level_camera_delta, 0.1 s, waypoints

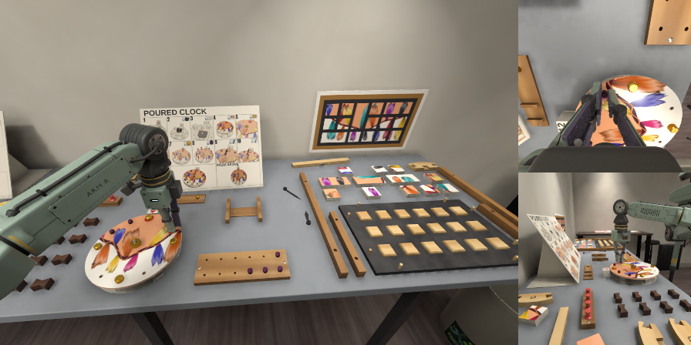R -238 438 404, 0 100 0, 7 0 -100, 9. Base. Camera 1363, 0 55 83, 100 0 0

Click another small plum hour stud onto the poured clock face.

R500510500501500500491 B500499500
